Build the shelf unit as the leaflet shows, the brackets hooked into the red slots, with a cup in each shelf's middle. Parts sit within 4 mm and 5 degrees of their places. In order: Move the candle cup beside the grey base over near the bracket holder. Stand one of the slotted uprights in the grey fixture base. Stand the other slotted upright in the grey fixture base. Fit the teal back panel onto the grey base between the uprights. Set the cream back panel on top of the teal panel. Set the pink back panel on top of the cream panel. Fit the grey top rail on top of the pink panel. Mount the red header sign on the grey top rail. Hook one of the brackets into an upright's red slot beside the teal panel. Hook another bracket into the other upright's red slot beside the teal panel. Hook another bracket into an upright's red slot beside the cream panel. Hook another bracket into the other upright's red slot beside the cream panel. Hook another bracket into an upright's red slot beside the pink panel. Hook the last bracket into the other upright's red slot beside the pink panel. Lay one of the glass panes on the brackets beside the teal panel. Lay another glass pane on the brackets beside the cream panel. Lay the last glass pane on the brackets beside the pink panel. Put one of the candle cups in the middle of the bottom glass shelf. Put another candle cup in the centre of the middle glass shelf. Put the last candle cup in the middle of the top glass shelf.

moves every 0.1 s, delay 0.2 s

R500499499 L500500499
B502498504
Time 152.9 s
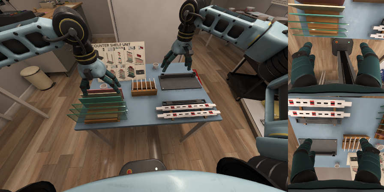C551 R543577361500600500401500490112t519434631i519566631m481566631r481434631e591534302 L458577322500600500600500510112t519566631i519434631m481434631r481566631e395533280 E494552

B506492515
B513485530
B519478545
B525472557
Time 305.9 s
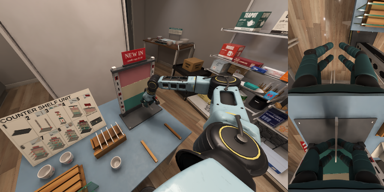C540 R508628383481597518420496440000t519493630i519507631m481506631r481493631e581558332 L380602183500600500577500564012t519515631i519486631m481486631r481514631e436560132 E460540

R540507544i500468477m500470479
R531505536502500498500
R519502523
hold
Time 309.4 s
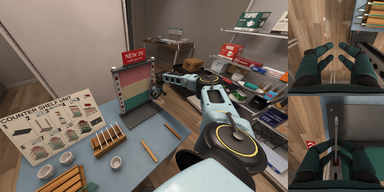C540 R525635411486597518421500439000t519493630i519507630m481506631r481493630e570560337 L380602183500600500577500564012t519515631i519486631m481486631r481514631e436560132 E460540

Rt500498500i500502500m500502500r500498500
Rt500496500i500504500m500504500r500496500
Rt500494500i500504500m500506500r500494500
Rt500494500i500505500m500506500r500494500
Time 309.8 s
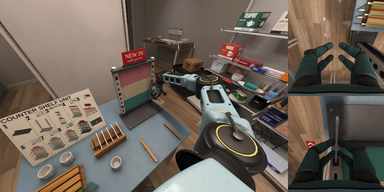C540 R525635411486598517421500439002t519492631i519510631m481509631r481491631e570561338 L380602183500600500577500564012t519515631i519486631m481486631r481514631e436560132 E460540

R501499499t500496500i500503500m500504500r500497500
hold
R502494498
R502488497
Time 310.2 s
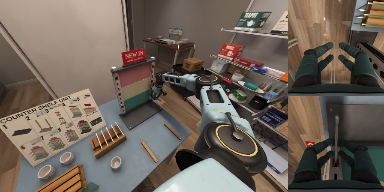C540 R525635411486598517421500439012t519486631i519514631m481514631r481486631e570561337 L380602183500600500577500564012t519515631i519486631m481486631r481514631e436560132 E460540

R503478495
R504468493
R502461488e516486493 Le500500499
R494458480500498499500
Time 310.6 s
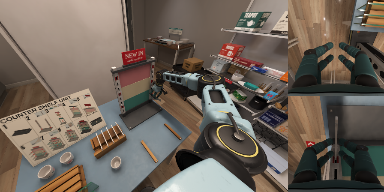C540 R526631410486598517421500439012t519485631i519514631m481514631r481486631e571560337 L380602183500600500577500564012t519515631i519486631m481486631r481514631e436560132 E460540

R482464470500496498500
R468475461501495498500
R456487455501495498500
R450495452501496498500
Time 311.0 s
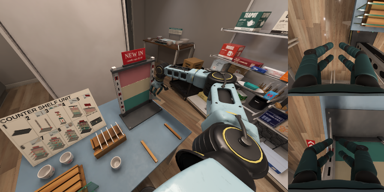C540 R522618403487598517423501437012t519485631i519514631m481514631r481486631e577555334 L380602183500600500577500564012t519515631i519486631m481486631r481514631e436560132 E460540

R448500451500497499500
R448503451
R448505451500498500500e478495510
R448507452500499500500
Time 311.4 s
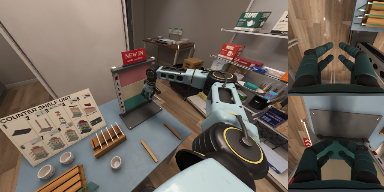C540 R507616388488598519425504434012t519485631i519514631m481514631r481486631e576555334 L380602183500600500577500564012t519515631i519486631m481486631r481514631e436560132 E460540

R447508452500500501500
R448509452
R448509452500501502500
R448510453500502502500e460498510
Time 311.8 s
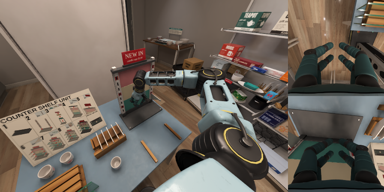C540 R489618373489598519426504433012t519485631i519514631m481514631r481486631e569553338 L380602183500600500577500564012t519515631i519486631m481486631r481514631e436560132 E460540

R449511453500502502500
R449512454500503502500
R449513453500503502500
R449514454500503503500
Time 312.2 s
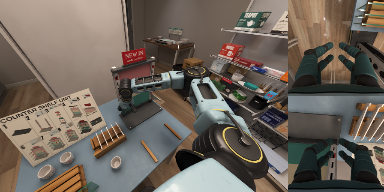C540 R471622358488597520424503435012t519485631i519514631m481514631r481486631e555553342 L380602183500600500577500564012t519515631i519486631m481486631r481514631e436560132 E460540

R450516454500503503500e446506497
R450517454500504503500
R451518454500503503500
R451519454500503503500
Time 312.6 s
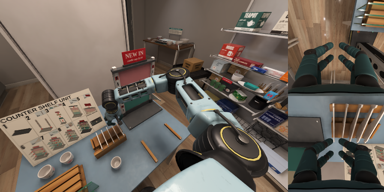C540 R454627343486597520422502438012t519485631i519514631m481514631r481486631e538555342 L380602183500600500577500564012t519515631i519486631m481486631r481514631e436560132 E460540

R455518457
R462516464
R474512474e469508485
R486507486
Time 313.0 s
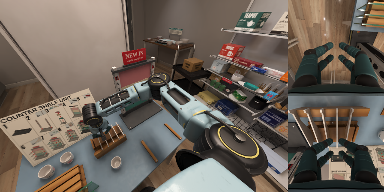C540 R438633328485597521419500441012t519485631i519514631m481514631r481486631e519559338 L381602183500600500577500564012t519515631i519486631m481486631r481514631e437560132 E460540

hold
hold
hold
hold
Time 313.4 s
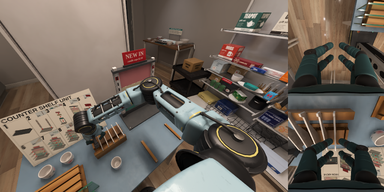C540 R433636323485597521419500441012t519485631i519514631m481514631r481486631e512562335 L381603183500600500577500564012t519515631i519486631m481486631r481514631e437560132 E460540

hold
hold
R502499501
R503499501
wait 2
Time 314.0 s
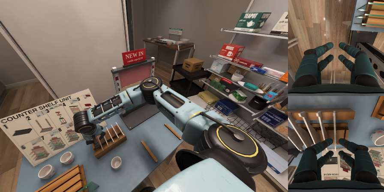C540 R433636323484597521420500441012t519485631i519514631m481514631r481486631e512562335 L381603183500600500577500564012t519515631i519486631m481486631r481514631e437560132 E460540

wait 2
R501506500
R501513500
R501521500
R502525499
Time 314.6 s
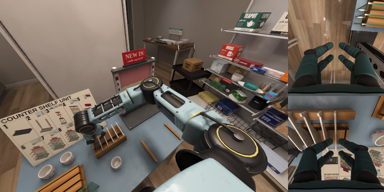C540 R433637323484597521420500441012t519485631i519514631m481514631r481486631e512562335 L381603183500600500577500564012t519515631i519486631m481486631r481514631e437560132 E460540

R502525500500500500500
R502520500
R501513500
hold
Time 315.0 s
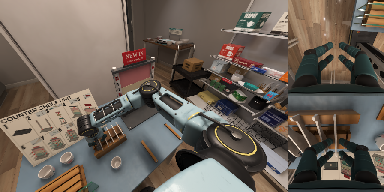C540 R433644323485597521419500441012t519485631i519514631m481514631r481486631e511566334 L381603183500600500577500564012t519515631i519486631m481486631r481514631e437560132 E460540

Rt500498501
Rt500502501i500495500m500495500r500505500
hold
Rt500503501m500495500
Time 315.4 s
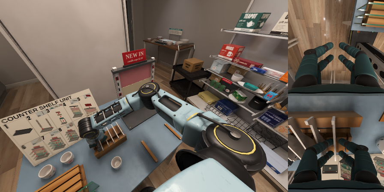C540 R433647323485597521419500441010t519488630i519514631m481514631r481486631e510567333 L381603183500600500577500564012t519515631i519486631m481486631r481514631e437560133 E460540

Rt500503501i500495500m500495500r500505500
R502500500t500504501i500495500m500495500r500505500
Rt500499500i500500499m500497500
Rt500504498i500493497m500493497r500506497
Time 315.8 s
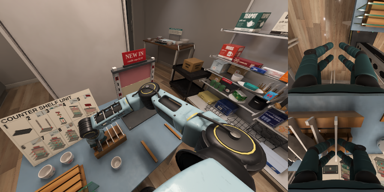C540 R433647323485597521419500441002t519492631i519510631m481510631r481490631e510568333 L381603183500600500577500564012t519515631i519486631m481486631r481514631e437560132 E460540

Rt500513493i500480489m500480489r500519490
Rt500520488i500469481m500470480r500529481
Rt500521487i500468478m500468477r500531478
R501498500i500469479
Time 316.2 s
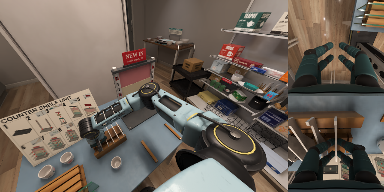C540 R433647323485597521419500441000t519493631i519508631m481508631r481493631e511568333 L381603183500600500577500564012t519515631i519486631m481486631r481514631e437560132 E460540

R501493500m500469479r500530479
R501486500
R501473500e503484504
R502461500e504478505
R503450503e506472506
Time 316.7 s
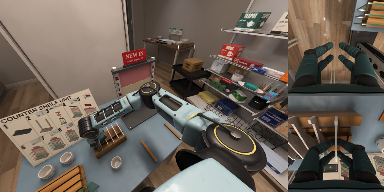C540 R433645323485597521420500441000t519494630i519507630m481507631r481493630e511567333 L381603183500600500577500564012t519515631i519486631m481486631r481514631e437560132 E460540

R507444507e512474508
R517447518e524475512 Le499500500
R528455528500499501500e536480515
R539468538e549484517
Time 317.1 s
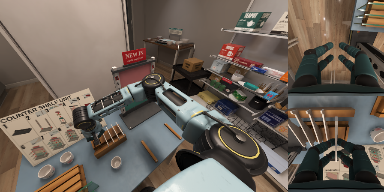C540 R434629325484597521420500441000t519494630i519507630m481507631r481493630e513558336 L381602183500600500577500564012t519515631i519486631m481486631r481514631e437560132 E460540

R546479543499499501500e553489515
R550490546
R551498546
R550506546
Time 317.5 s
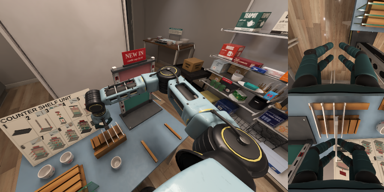C540 R446618336483596520420498440000t519494630i519507630m481507631r481493630e527553341 L381602183500600500577500564012t519515631i519486631m481486631r481514631e436560132 E460540

R549512545501500499500
R546521544
R542528541501501498500
R533531534e521510499
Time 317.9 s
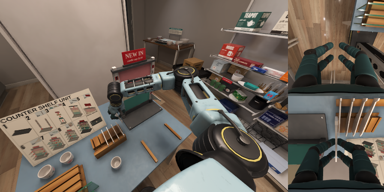C540 R462620352483596520420498440000t519494630i519507630m481507631r481493630e545554343 L380602183500600500577500564012t519515631i519486631m481486631r481514631e436560132 E460540

R523529526e511506499
R513520515e505504499
hold
hold
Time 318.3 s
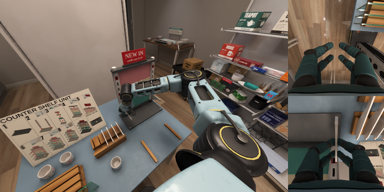C540 R472630363484597520420500440000t519494630i519507630m481507631r481493630e554557342 L380602183500600500577500564012t519515631i519486631m481486631r481514631e436560132 E460540

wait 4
R500500499
Rt500519489m500469478
hold
hold
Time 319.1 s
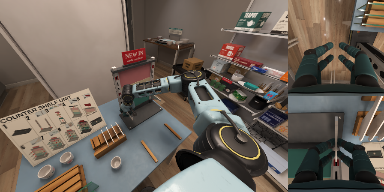C540 R473632364485597521420500440000t519494630i519507630m481507631r481493630e555558342 L380602183500600500577500564012t519515631i519486631m481486631r481514631e436560132 E460540

R498498504499500498500
R495498508498499497500
R494498510498499497500
R494498509
R495499507
